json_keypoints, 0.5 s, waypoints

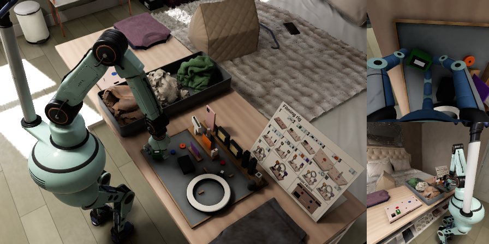R 185 -319 845, 12 10 -99, 67 -75 1, 46, tips 0 -52 147, 16 10 147, -18 10 147. Base. Camera -498 -999 2098, 53 42 -74, 62 -78 -1
{"arm": {"points": [170.8, -330.4, 963.4, 163.4, -294.4, 844.6, 207.2, -343.3, 845.2], "thumb": [0.0, -52.3, 146.7], "index": [16.4, 9.8, 146.9], "middle": [-18.2, 10.5, 146.7]}, "base": [0.0, 0.0, 0.000]}

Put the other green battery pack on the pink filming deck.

{"arm": {"points": [185.3, -317.0, 966.4, 165.0, -293.3, 845.9, 208.7, -342.5, 846.9], "thumb": [0.0, -52.2, 146.8], "index": [16.7, 9.1, 146.7], "middle": [-17.5, 10.4, 146.6]}}
